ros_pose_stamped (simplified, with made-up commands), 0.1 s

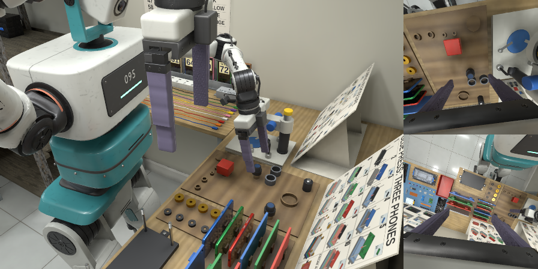R 383 -217 1256, 0 0 -100, 0 100 0, 128. L 444 197 885, 25 -5 -97, 20 98 0, 106. Base. Camera 551 -603 1503, -29 78 -55, 94 33 -2
right_pose: {position: {x: 0.3833, y: -0.2172, z: 1.2559}, orientation: {x: 0.000, y: -1.000, z: 0.000, w: 0.000}}
right_gripper: {position: 0.1280}
left_pose: {position: {x: 0.4444, y: 0.1970, z: 0.8850}, orientation: {x: 0.100, y: 0.987, z: -0.015, w: 0.126}}
left_gripper: {position: 0.1057}
base: {forward: 0.0000, left: 0.0000, turn_left: 0.000}

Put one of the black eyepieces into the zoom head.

left_pose: {position: {x: 0.4441, y: 0.1978, z: 0.8790}, orientation: {x: 0.100, y: 0.987, z: -0.011, w: 0.124}}
left_gripper: {position: 0.0657}
base: {forward: -0.0001, left: 0.0000, turn_left: 0.000}
